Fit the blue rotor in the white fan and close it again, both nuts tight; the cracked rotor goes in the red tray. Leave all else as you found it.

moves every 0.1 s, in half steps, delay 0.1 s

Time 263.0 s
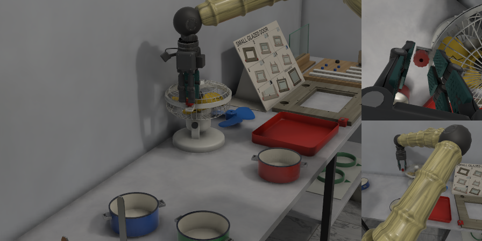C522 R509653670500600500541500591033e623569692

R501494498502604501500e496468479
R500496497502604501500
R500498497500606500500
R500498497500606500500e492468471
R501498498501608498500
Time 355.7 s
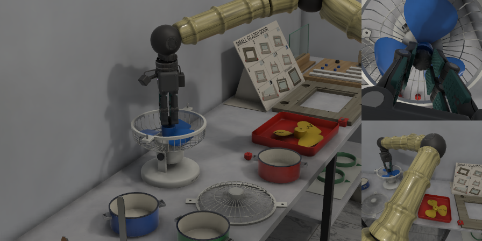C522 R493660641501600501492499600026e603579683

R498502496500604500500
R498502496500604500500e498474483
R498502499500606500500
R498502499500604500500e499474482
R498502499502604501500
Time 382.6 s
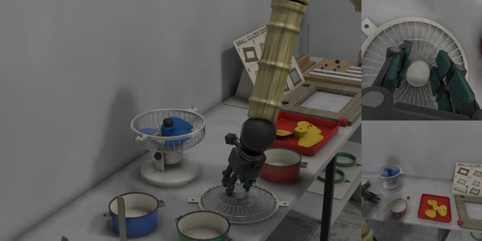C522 R539694599482586548594500535040e588537608

R500480500
R500466500
R500456500
R500462500e525480514
R500474500e516488512
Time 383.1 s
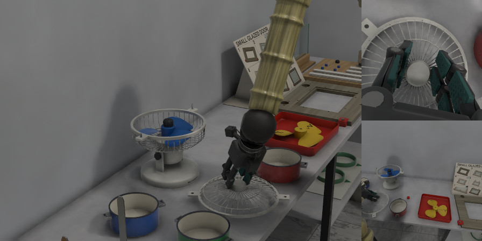C522 R539687599482586548593500536040e593532610

R500488500
hold
hold
hold
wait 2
R500500500
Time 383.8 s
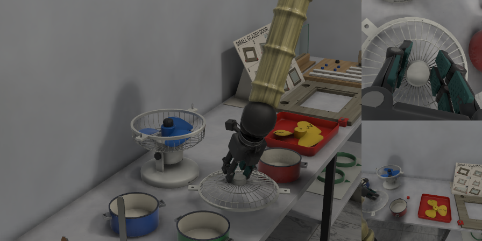C522 R539684600482586548593500535040e595530611

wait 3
R500484500
R500466500
R500438500e542470520
R500416500e559460528
R500400500e571456530
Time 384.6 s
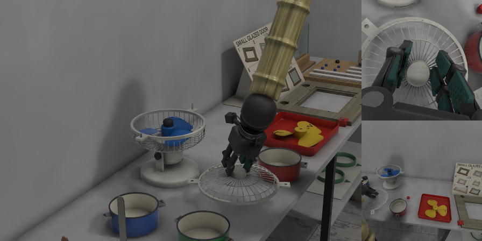C522 R539677600482586548593500536040e600526613

R498396499500498500500e574460532
R492394504498488499500e578468550
R484396511496476495500e577478570
R474404523495466494500e571492588
R459412534494458495500e562508599
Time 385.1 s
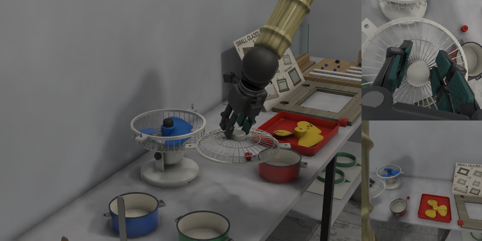C522 R537648600479587544590499544040e621517626

R444428546494456498500e547522600
R433442554496456499500e530534599
R425462561497454500500e515546592
R420476567499454502500e505554588
R420490570500454503500e496560583
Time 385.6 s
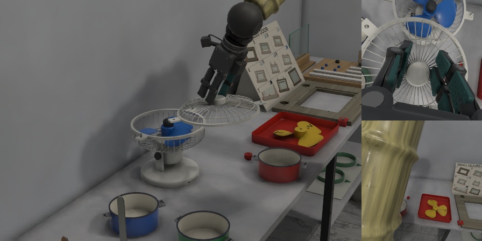C522 R522630614467590528564500577040e632524653

R420500567501454506500e491562577
R419512566502454507500e488568571
R419520566501456508500e483572568
R427528562503462510500e480568558
R434532555504468508500e477562546
